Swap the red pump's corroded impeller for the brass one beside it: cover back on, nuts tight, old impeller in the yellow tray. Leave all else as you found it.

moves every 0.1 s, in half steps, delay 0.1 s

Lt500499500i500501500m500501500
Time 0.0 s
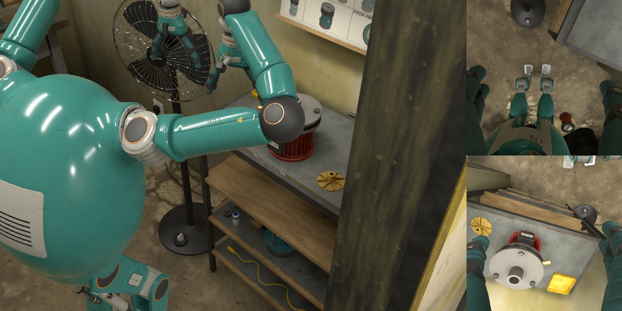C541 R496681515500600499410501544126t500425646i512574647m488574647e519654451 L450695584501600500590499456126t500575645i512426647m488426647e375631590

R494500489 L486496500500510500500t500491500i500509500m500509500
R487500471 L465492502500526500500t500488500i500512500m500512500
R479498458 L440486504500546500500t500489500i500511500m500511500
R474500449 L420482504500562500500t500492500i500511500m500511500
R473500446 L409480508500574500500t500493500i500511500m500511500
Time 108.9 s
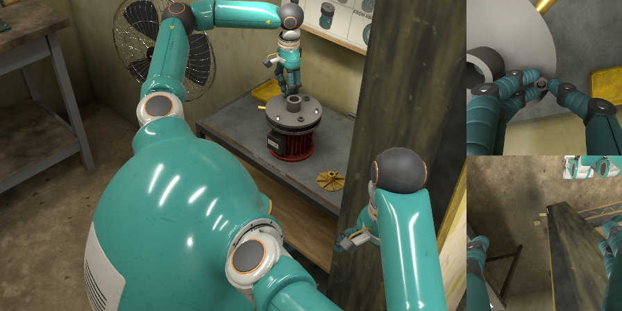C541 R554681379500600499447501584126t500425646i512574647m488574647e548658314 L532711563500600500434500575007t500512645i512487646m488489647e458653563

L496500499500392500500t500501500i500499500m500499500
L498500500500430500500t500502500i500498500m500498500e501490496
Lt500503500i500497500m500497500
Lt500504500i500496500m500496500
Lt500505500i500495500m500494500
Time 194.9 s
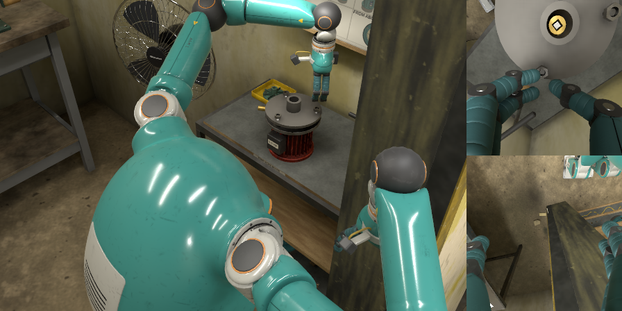C541 R553681379500600499447501584126t500425646i512574647m488574647e548658314 L552702542500600500486500599004t500510641i512490644m488489644e479645555

L500498502500460500500t500510504
hold
hold
hold
L502516500500516500500
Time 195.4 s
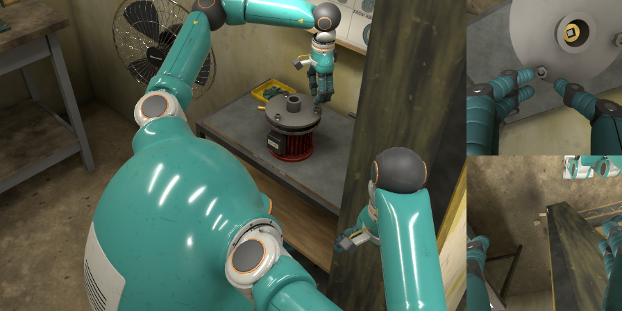C541 R554681379500600499447501585126t500425646i512574647m488574647e548658314 L552702542500600500469500595022t500520645i512481647m488481647e479645555

L504532499500530500500
L504536499500528500500
L502530498500518500500
L500524498
L500520500t500496500i500504500m500504500
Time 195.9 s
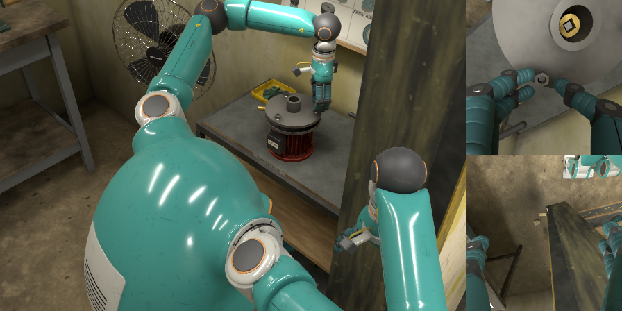C541 R554681379500600499447501585126t500425646i512574647m488574647e548658314 L553710542500600500488500599022t500520645i512481647m488481647e480649556

L500510502500500500500t500495500i500505500m500505500
Lt500495500i500505500m500505500
L500500500t500495500i500501500m500505500
Lt500495500m500505500
Lt500498500m500505500
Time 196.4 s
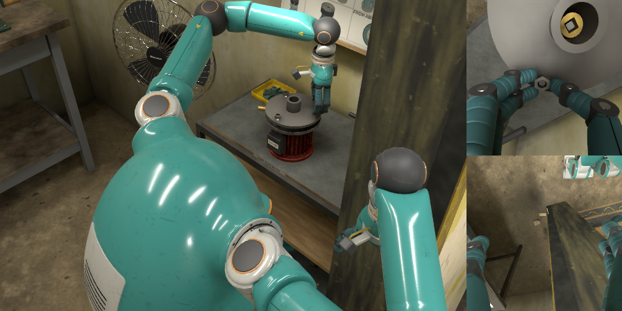C541 R554681379500600499447501584126t500425646i512574647m488574647e548658314 L553711542500600500488500599011t500514646i512484647m488487647e480649556

Lt500501500m500506500
Lt500497499i500504499m500502499
Lt500493497i500506498m500503498
Lt500492497i500506498
L500500500500508500500i500506498m500504498
L500500500498548500500e500498500
L502500498498588500500
